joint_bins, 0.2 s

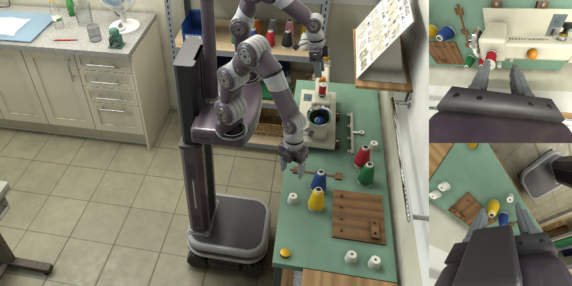R joints 32 5 18 122 0 31 84, 318 -352 267, 5 -3 -100, -89 44 -6, 62. L joints -6 -8 14 115 2 46 -5, 386 146 384, 21 -5 -98, 17 98 -1, 43. Torso joints 779. Base. Camera 317 -1484 1418, -18 72 -67, 98 21 -4

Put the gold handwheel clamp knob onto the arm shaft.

143 155 135 109 128 116 125 178 148 115 125 138 127 142 129 117 128 128 128 128
